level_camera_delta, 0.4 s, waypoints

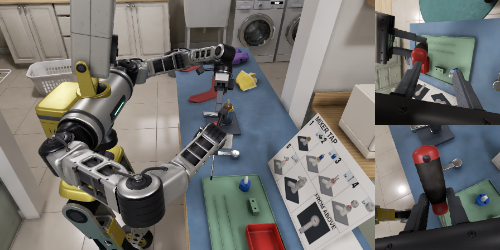R 95 635 714, 13 71 69, 98 0 -18, 29. L 112 574 826, -12 75 -65, 11 66 74, 50. Base. Camera 882, 0 62 79, 100 0 0

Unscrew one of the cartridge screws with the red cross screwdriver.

R502502522501500499471 L493520453498502499500
